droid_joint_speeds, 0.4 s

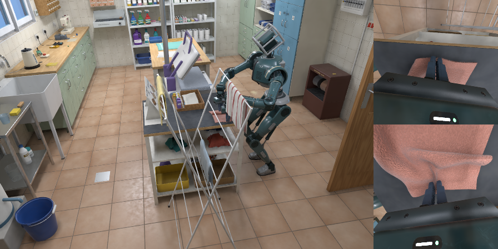R joints 76 -16 -82 49 -107 90 140, 481 133 16, -2 -1 -100, 97 24 -2, 7. L joints 58 56 -61 97 74 -93 -64, 468 317 16, 0 0 -100, 99 -16 0, 4. Torso joints 324. Base. Camera 1034 2109 1134, -11 -84 -52, -99 15 -4

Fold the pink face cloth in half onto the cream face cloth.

[0.05, 0.07, 0.03, 0.16, 0.01, 0.06, 0.15, 0.94, 0.05, 0.01, 0.04, 0.03, 0.04, -0.08, 0.05, 1.00, 0.000, 0.000, 0.000, 0.000]
